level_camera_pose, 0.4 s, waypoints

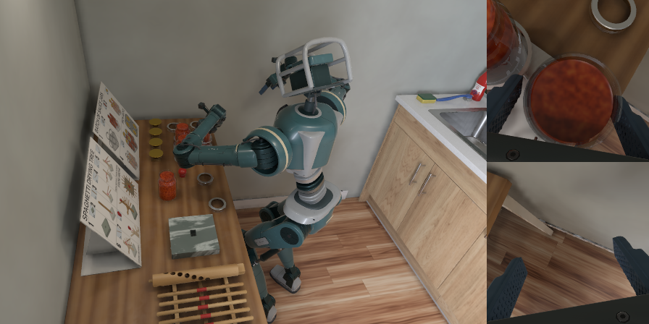R 212 848 1682, -40 85 33, 66 2 75, 88. L -94 1002 1473, -32 83 46, 82 0 57, 88. Base. Camera 1082, 6 62 78, 99 -10 0
R553712670460585533566502575088 L477750618468583546582500557088 B500500500

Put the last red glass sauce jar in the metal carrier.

L475735614467583544580499560088
